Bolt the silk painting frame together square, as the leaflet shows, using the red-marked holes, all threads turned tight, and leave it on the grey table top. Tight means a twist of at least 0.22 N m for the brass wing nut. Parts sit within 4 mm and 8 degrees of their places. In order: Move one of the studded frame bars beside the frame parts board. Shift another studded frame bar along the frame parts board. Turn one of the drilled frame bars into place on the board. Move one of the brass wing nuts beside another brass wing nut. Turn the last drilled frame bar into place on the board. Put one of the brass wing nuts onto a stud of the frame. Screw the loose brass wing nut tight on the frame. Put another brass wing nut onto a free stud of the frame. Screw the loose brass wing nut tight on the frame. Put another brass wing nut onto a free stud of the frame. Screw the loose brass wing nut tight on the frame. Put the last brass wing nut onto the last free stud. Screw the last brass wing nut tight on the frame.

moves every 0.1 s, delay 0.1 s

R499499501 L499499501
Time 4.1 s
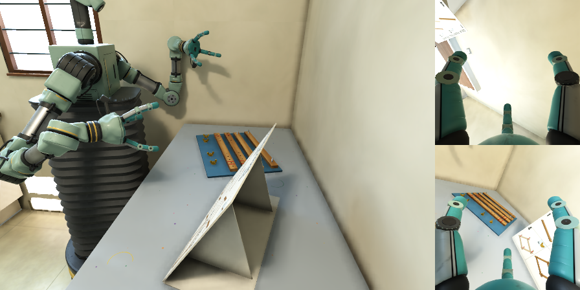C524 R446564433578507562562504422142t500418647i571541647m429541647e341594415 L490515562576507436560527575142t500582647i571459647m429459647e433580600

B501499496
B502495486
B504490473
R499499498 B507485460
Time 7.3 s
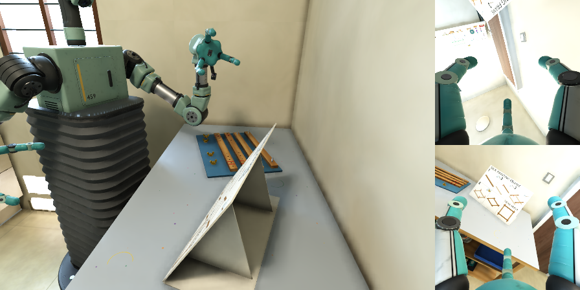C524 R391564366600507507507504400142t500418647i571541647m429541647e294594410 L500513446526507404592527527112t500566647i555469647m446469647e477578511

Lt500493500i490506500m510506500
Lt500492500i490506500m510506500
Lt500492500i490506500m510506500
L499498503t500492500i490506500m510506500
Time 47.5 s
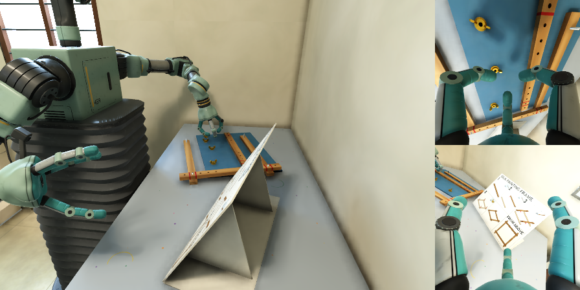C524 R438564356591507541541504409142t500418647i571541647m429541647e333594364 L495607521530596502577475558042t500529632i525486633m475485633e452535584

L466503544511522501500
L472502534509517501500
L483501521506511501500
hold
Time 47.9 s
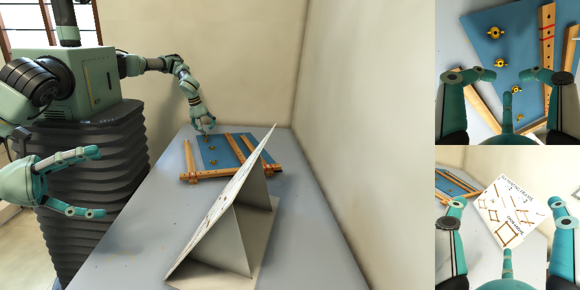C524 R439564356591507541541504409142t500418647i571541647m429541647e333594364 L486608533530595506587470539042t500529632i525486633m475485633e442534591

R499499500 L497499503
hold
hold
hold
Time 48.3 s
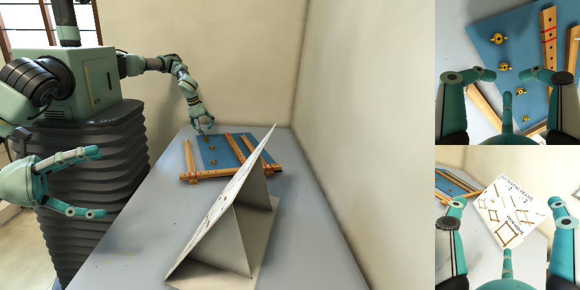C524 R439564356591507541541504409142t500418647i571541647m429541647e333594364 L485608535529595506589470535042t500529632i525486633m475485633e440534593

hold
L503509502498501511500
L506520503496502522500
L508526503495503525500e519502488
L507525501495503521500
L504523501496502513500
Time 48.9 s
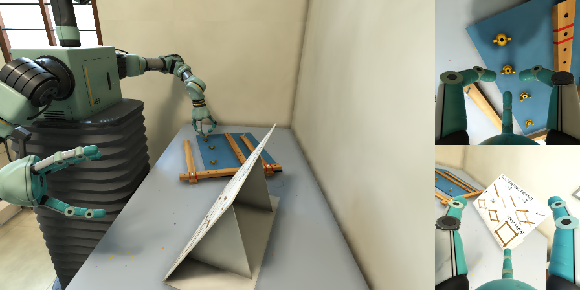C524 R438564356591507541541504409142t500418647i571541647m429541647e333594364 L486614536512599503593488534042t500529632i525486633m475485633e443534591

L501521501
L499518501
L499514501
L499509500
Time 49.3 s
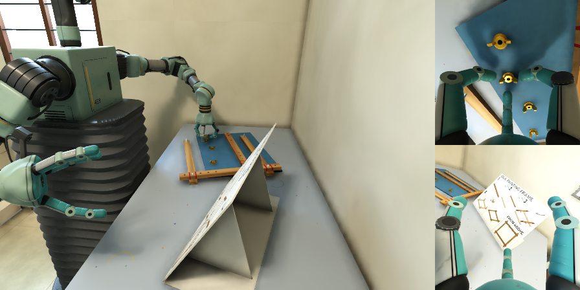C524 R439564356591507541541504409142t500418647i571541647m429541647e333594364 L487621536500600500594500533042t500529632i525486633m475485633e446537588

hold
hold
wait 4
Lt500494500i496502500m504503500
hold
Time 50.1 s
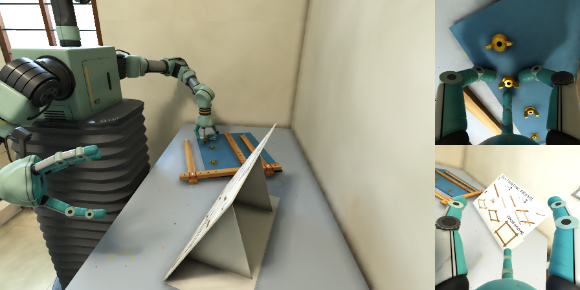C524 R439564356591507541541504409142t500418647i571541647m429541647e333594364 L486623536500600500594500533042t500529632i525486632m475485633e447538588

Li496502500m504503500
Lt500497500i496502500m504502500
Lt500498500i496502500m504502500
Lt500498500m504502500
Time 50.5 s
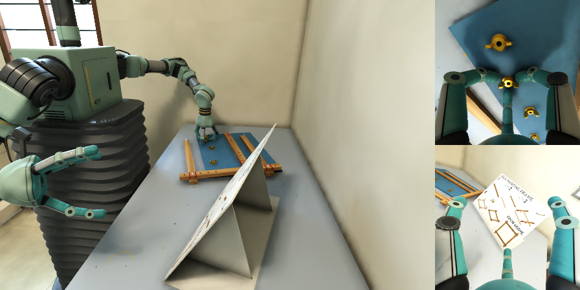C524 R439564356591507541541504409142t500418647i571541647m429541647e333594364 L487624536500600500594500533030t500523632i520488632m480489632e447538588

Lt500497500i496502500m504502500
Lt500497500i496502500m504502500
Lt500497500m504502500
Lt500496500i496502500m504502500
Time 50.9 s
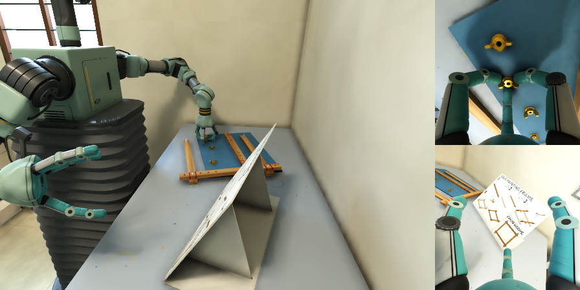C524 R439564356591507541541504409142t500418647i571541647m429541647e333594364 L487624536500600500594500533022t500520632i516490632m484491632e447538588

Li497502500m504502500
Lt500496500i497502500m501501500
Lt500501500i500501500
Lt500498498i497502498m504503497
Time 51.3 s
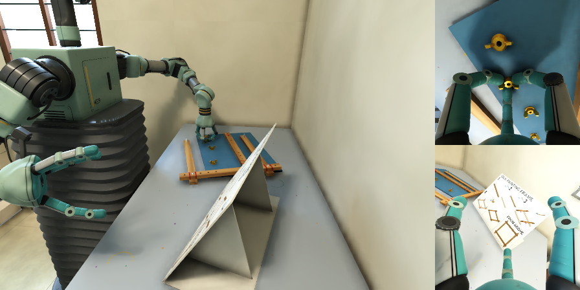C524 R439564356591507541541504409142t500418647i571541647m429541647e333594364 L487623536500600500594500533016t500517633i513492632m486492633e447538588

Lt500496497i494503496m507505495
Lt500494496i492504494m509505493
L499493500i493503496
L499483500
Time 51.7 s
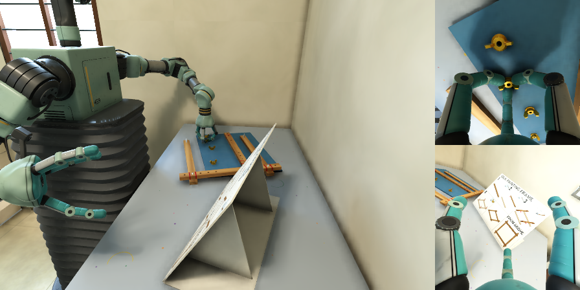C524 R439564356591507541541504409142t500418647i571541647m429541647e333594364 L487624536500600500594500533015t500517632i512493631m487492632e447538588

L499473498t500495497
L500469494
L500473483
L501483467
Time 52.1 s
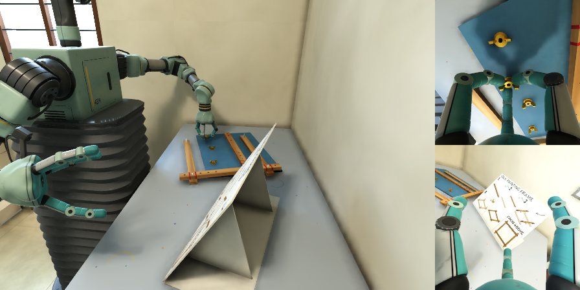C524 R439564356591507541541504409142t500418647i571541647m429541647e333594364 L487616535501600500594500533015t500516632i512493631m486492632e447534588

L502492453
L503497445e539501464
L503498442
L502498441
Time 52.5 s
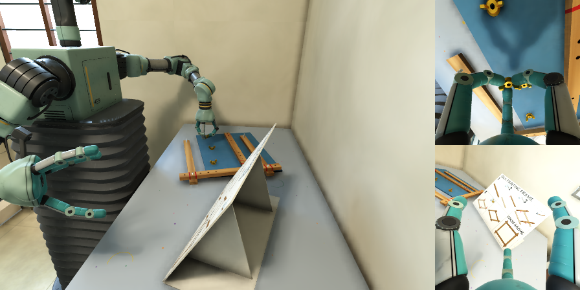C524 R439564356591507541541504409142t500418647i571541647m429541647e333594364 L487613522500600500594500533015t500516632i512493631m486492632e455535581

L502499446
L501501454
L500504467
L500508481
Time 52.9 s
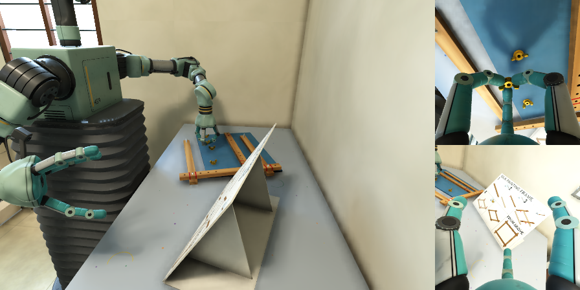C524 R439564356591507541541504409142t500418647i571541647m429541647e333594364 L489613504500600500594500533015t500516632i512493631m486492632e466536568

L499511492
L499513498
L499513500i494503497m510506493
L499514500
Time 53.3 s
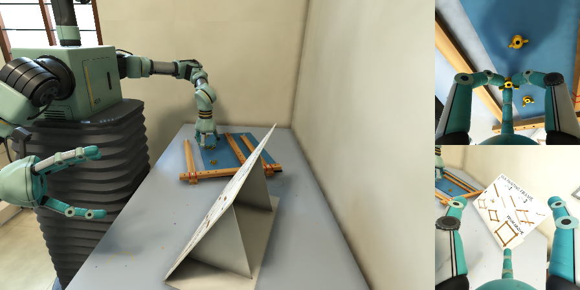C524 R439564356591507541541504409142t500418647i571541647m429541647e333594364 L489617499500600500594500533015t500516632i512493631m486492632e469539564

L499514500
L499513500500500500500
L499511501
hold
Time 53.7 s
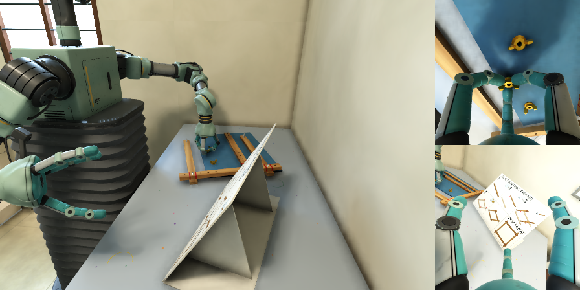C524 R439564356591507541541504409142t500418647i571541647m429541647e333594364 L489622499500600500594500533015t500517632i512493631m486492633e469542563

hold
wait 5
Lt500497498i497502498m505503496
Lt500499500i499500500m501500500
Lt500502500i501499500m499499500
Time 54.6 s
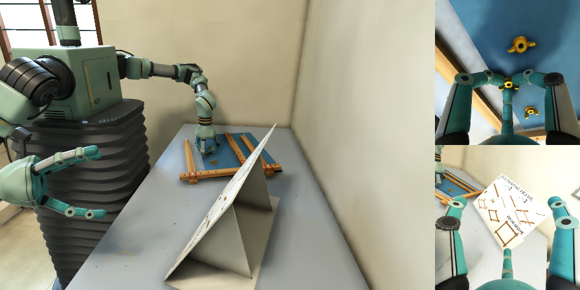C524 R439564356591507541541504409142t500418647i571541647m429541647e333594364 L489623499500600500594500533015t500517632i512493631m486492633e469543563

Lt500503500i503498500m497498500
Lt500505500i504498500m496498500
Lt500508500i508495500m492496500
Lt500509501i510494501m491495500
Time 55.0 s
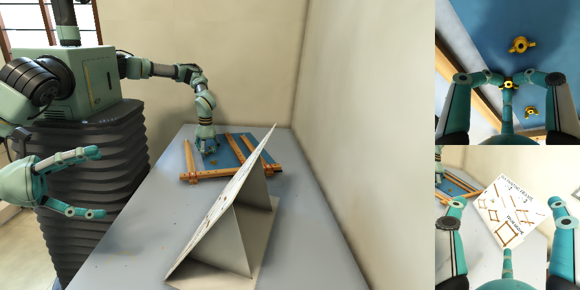C524 R439564356591507541541504409142t500418647i571541647m429541647e333594364 L489623499500600500594500533020t500519632i514492631m484491633e468543563

Lt500507501i509495501
hold
hold
L500493500t500503501i499501499m501500499
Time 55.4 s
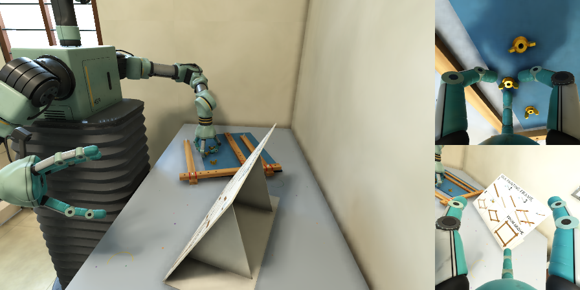C524 R439564356591507541541504409142t500418647i571541647m429541647e333594364 L489623499500600500594500533039t500528633i524486632m476486632e468543563

L500483500t500501500i495503497m505503497
L500471500i501499500m499499500
L499461501t500499499m498499501
L499459501i503498502
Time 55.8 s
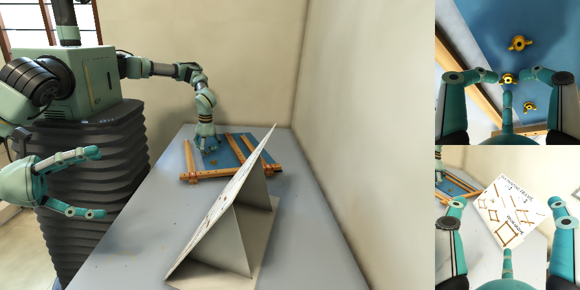C524 R439564356591507541541504409142t500418647i571541647m429541647e333594364 L489618499500600500594500533039t500530633i523487631m477487631e469539564

L498462501
L499472501
L499483500
hold
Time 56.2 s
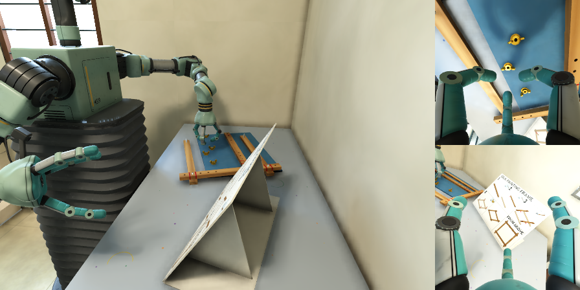C524 R438564356591507541541504409142t500418647i571541647m429541647e333594364 L489607499500600500594500533042t500529632i525485633m475486632e468533565

hold
hold
hold
Lt500502502i502499502m498499502
Lt500510509i512493510m488493510
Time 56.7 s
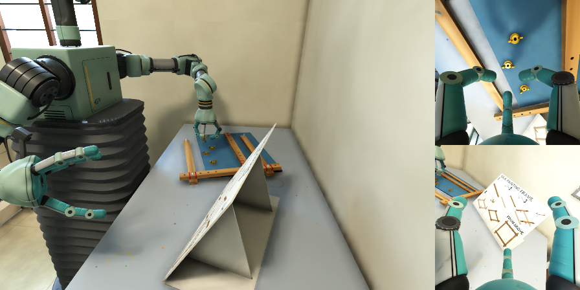C524 R439564356591507541541504409142t500418647i571541647m429541647e333594364 L489606499500600500594500533042t500529632i525485633m475486633e469532565

Lt500530515i528484515m472484515
Lt500542513i538478512m462478512
Lt500540505i534481504m466480504
Lt500525499m479488499
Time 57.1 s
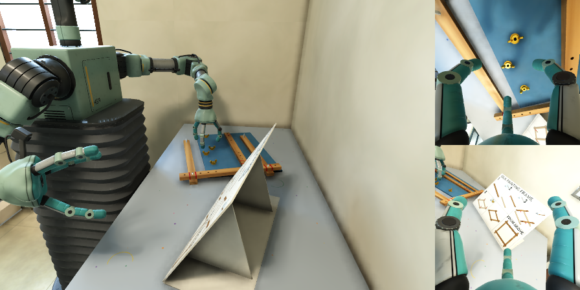C524 R439564356591507541541504409142t500418647i571541647m429541647e333594364 L489606499500600500594500533125t500570649i561464648m439465648e469532565

Lt500512498i510495498m490494498
hold
hold
hold
L510497506500501496500t500488500i492504500m508505500
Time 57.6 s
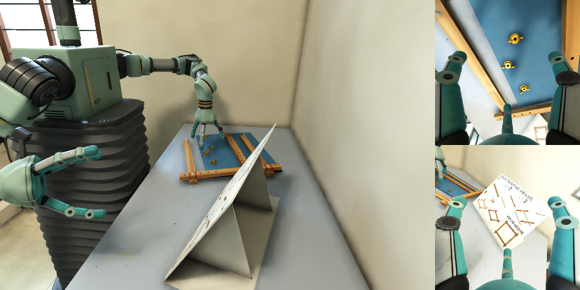C524 R439564356591507541541504409142t500418647i571541647m429541647e333594364 L489606499500600500594500533142t500582646i571459646m429459646e469532565

L521496511500503492500t500487500i489506500m511506500
L536494518501506487500t500489500i490506500m510506500
L545493522501508483500t500493500i490505500m510506500
L550492524501508481500t500494500i490506500m510506500e492491512
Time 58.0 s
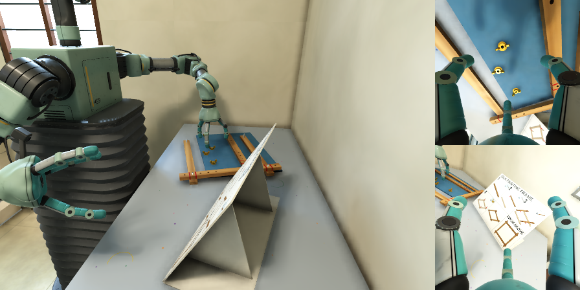C524 R439564356591507541541504409142t500418647i571541647m429541647e333594364 L497605503509600500595491529123t500569647i560465647m440465647e467531567

L551492524501508481500t500495500i490506500m510506500e491493512
L544492521501507483500t500495500i490506500m510506500e492496510
L534494517501506487500t500494500i490506500m510506500e493501509
L521495511t500493500i490506500m510506500
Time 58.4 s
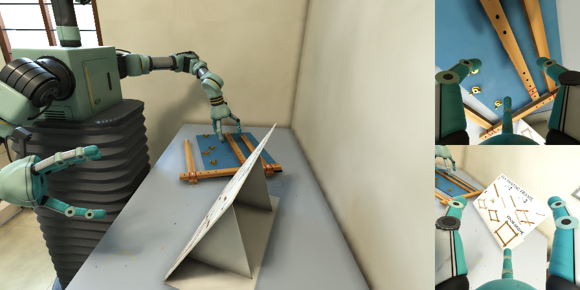C524 R439564356591507541541504409142t500418647i571541647m429541647e333594364 L513602510529596499594472521100t500562647i549472647m452472647e465529570

L510497505500502496500t500492500i490506500m510506500
Lt500491500i490506500m510506500
L499499501500500499500t500491500i489506500m510506500
Lt500491500i495502500m505502500
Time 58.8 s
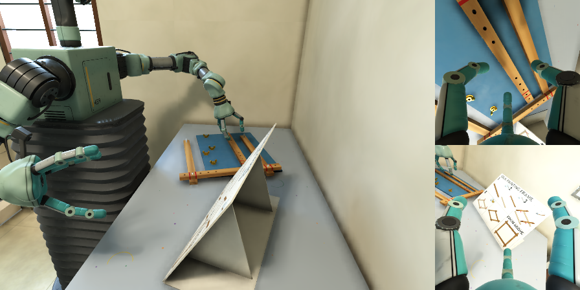C524 R439564356591507541541504409142t500418647i571541647m429541647e333594364 L518602512534594499593467518072t500551647i535480647m465480647e464530572

Lt500489500i495502500m505502500
L499499500t500488500
Lt500498499i496503499m504502499
Lt500496499i491505498m508505498
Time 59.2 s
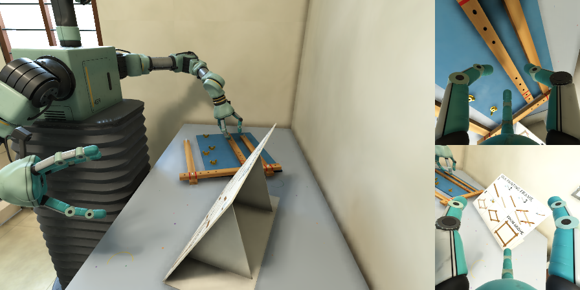C524 R439564356591507541541504409142t500418647i571541647m429541647e333594364 L517602512534594499593467518058t500539647i531482647m469482647e464530572

Li498501500m501501500
Lt500492499i495503499m505503499
Lt500498500i504498501m496498501
Lt500499501
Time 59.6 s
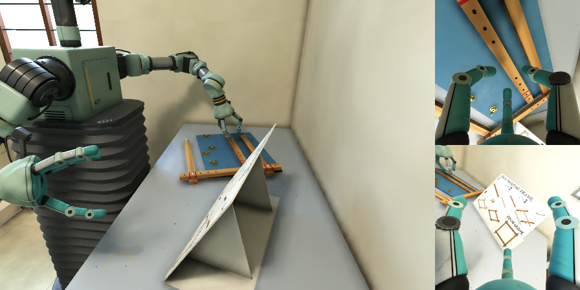C524 R439564356591507541541504409142t500418647i571541647m429541647e333594364 L517602512534594499593467518048t500535646i526485646m473484646e464530572

hold
hold
L504509501500500510500
L509519501501500520500
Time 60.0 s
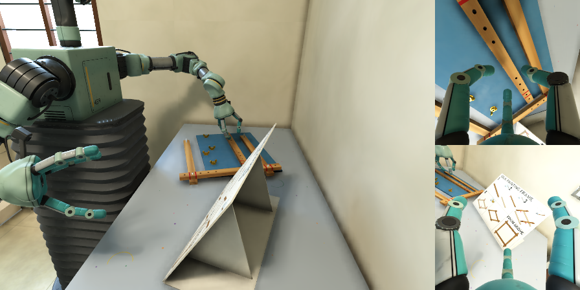C524 R438564356591507541541504409142t500418647i571541647m429541647e333594364 L518602512532595499593469518054t500536647i530483647m470482647e464530571

L513526500501500527500
L512528499501500527500
L508525498500500519500
L504522499
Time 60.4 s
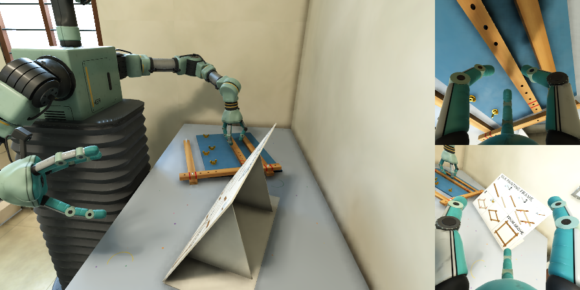C524 R439565356591507541541504409142t500418647i571541647m429541647e333594364 L521611512506600500598494518054t500536647i530483647m470482647e470532563

L500521500
L499519501
L499514501500500500500
hold
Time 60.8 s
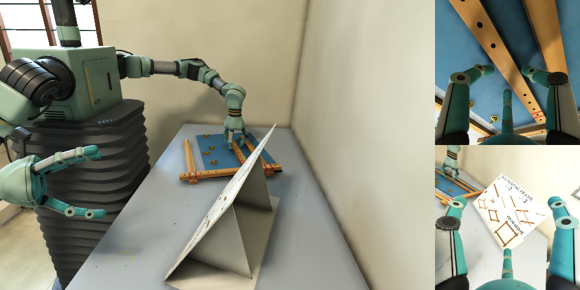C524 R438564356591507541541504409142t500418647i571541647m429541647e333594364 L521618512500600500598500518054t500536647i530483647m470482647e472536558

hold
hold
hold
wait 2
Lt500491500i493504500m507504500
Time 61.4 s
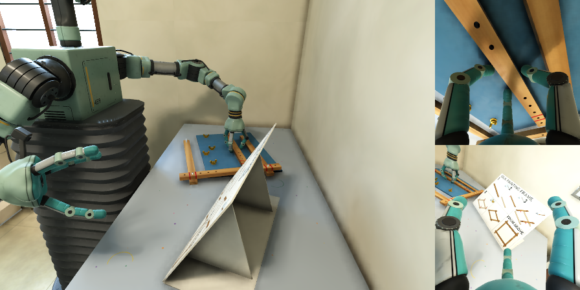C524 R439564356591507541541504409142t500418647i571541647m429541647e333594364 L521619512500600500598500518054t500536647i530483647m470482647e473538557

Lt500487500i490506500m510506500
Lt500487500i489506500m510506500
Lt500498499i498501499m502501499
Lt500489495i489508494m511508494
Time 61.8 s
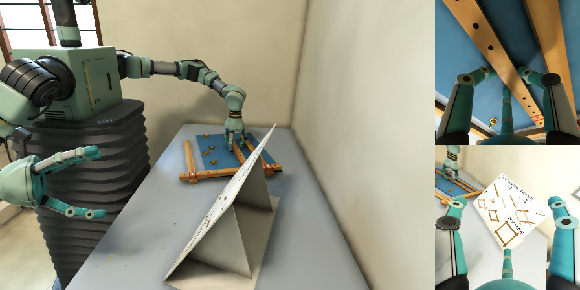C524 R439564356591507541541504409142t500418647i571541647m429541647e333594364 L522619512500600500598500518039t500528648i522486648m477485647e473537557

Lt500480489i479515486m521515486
Lt500475487i475517483m525517484
L499498500t500476488m521515486
L499491500t500472487i485516489m515516490
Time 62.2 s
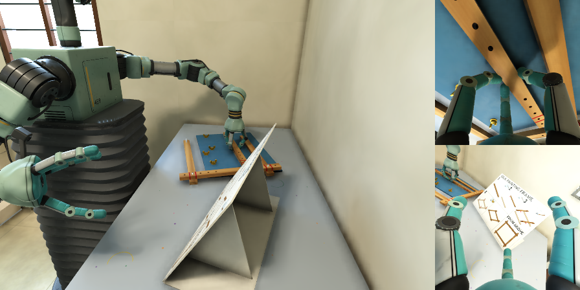C524 R439564356591507541541504409142t500418647i571541647m429541647e333594364 L521620512500600500598500518023t500527646i509487641m490487641e473538557

L499477500t500473488i491517493m509516493
L498469503500504500500i493517494m507517494
L497469506500511500500i488516490m511515490
L496476510500520500500
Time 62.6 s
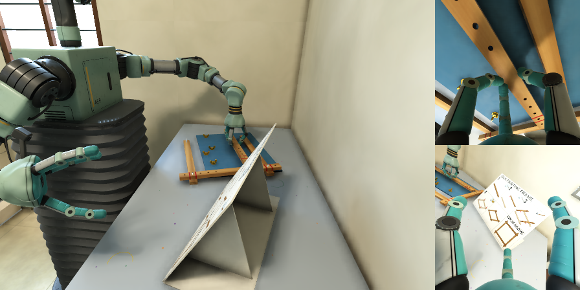C524 R439564356591507541541504409142t500418647i571541647m429541647e333594364 L521613512500600500599500516021t500527646i506487641m493487641e472534558

L496484511500529500500
L495491513500534500500
L495496514500537500500
L494498515500538500500
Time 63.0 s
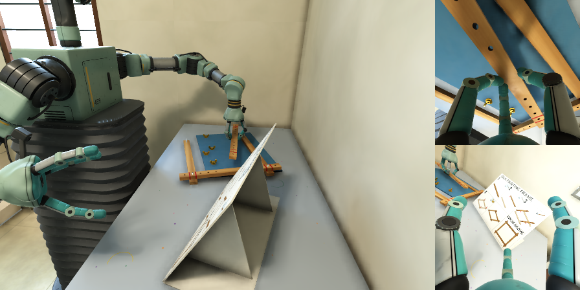C524 R439564356591507541541504409142t500418647i571541647m429541647e333594364 L520609516500600500599500484021t500527646i506487641m493487641e471530562

L495499515500538500500
L494499516500538500500
L494499515500539500500
L494499516500539500500
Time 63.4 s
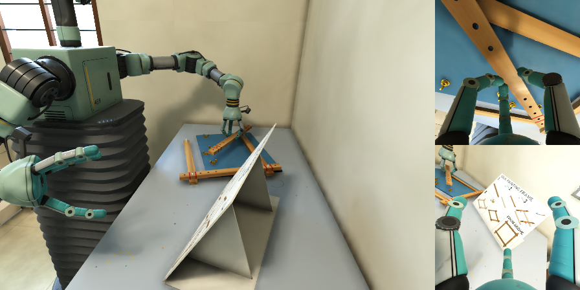C524 R439564356591507541541504409142t500418647i571541647m429541647e333594364 L519609520500600500583500444021t500527646i506487641m493487641e469528565

L494499516500538500500
L494499515500538500500
L494499515500538500500
L495499514500535500500
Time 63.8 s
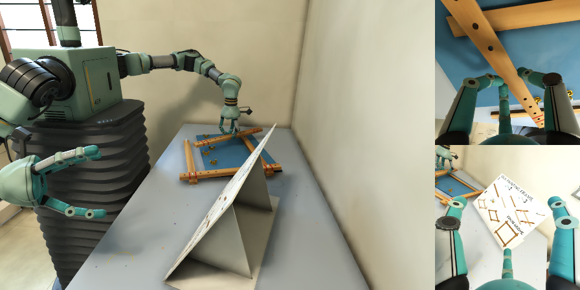C524 R439564356591507541541504409142t500418647i571541647m429541647e333594364 L517609526500600500551500414021t500527646i506487641m493487641e466527568

L496499512500530500500
L496499509500521500500
L497498505500512500500
L498498502
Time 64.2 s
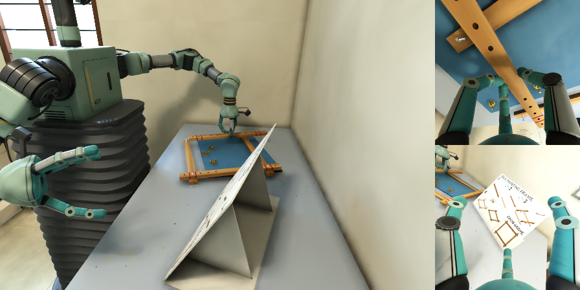C524 R439564356591507541541504409142t500418647i571541647m429541647e333594364 L516609529500600500521500402021t500527646i506487641m493487641e464526571

hold
hold
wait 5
L489499505
L479499511
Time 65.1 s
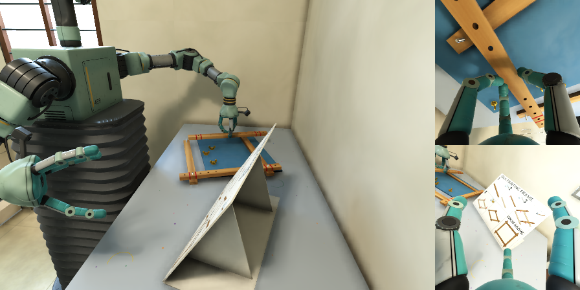C524 R439564356591507541541504409142t500418647i571541647m429541647e333594364 L516609530500600500518500402021t500527646i506487641m493487641e464526571

L471499516
L468499518500501499500
L468499518
L471499517
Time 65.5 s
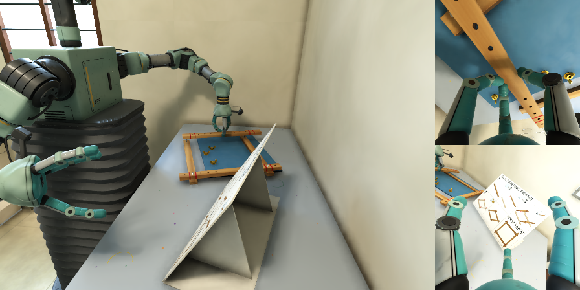C524 R438564356591507541541504409142t500418647i571541647m429541647e333594364 L507609534500600500518500402021t500527646i506487641m493487641e459525578

L478501512
L487504507
L493506503
L497506501
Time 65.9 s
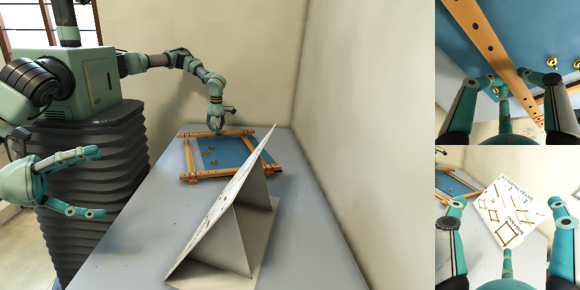C524 R438564356591507541541504409142t500418647i571541647m429541647e333594364 L500610538501600500517500401021t500527646i506487641m493487641e452526584

L498506501t500474488i488517488m512516489
L499506501499500500500
L499507501498500499500
L499508500498500498500
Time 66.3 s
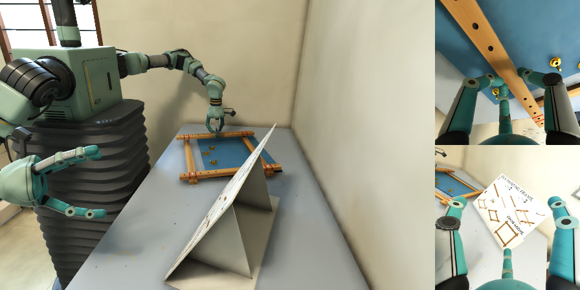C524 R439564356591507541541504409142t500418647i571541647m429541647e333594364 L500613539501600500517499401021t500527647i506487641m493487641e452527584

L498510500498500498500e498504501
L498511500498500498500e499504501
L499508500498500498500
L499504500
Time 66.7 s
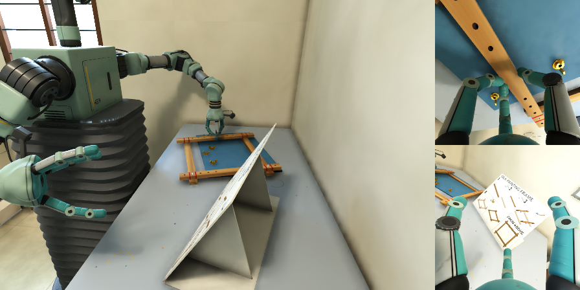C524 R439564356591507541541504409142t500418647i571541647m429541647e333594364 L500617539503600497517497402021t500527647i506487641m493487641e452528584

hold
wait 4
L499500500t500486495i493508495m507508495
Lt500500501i499500500m501500500
Lt500502500i501499500m499499500
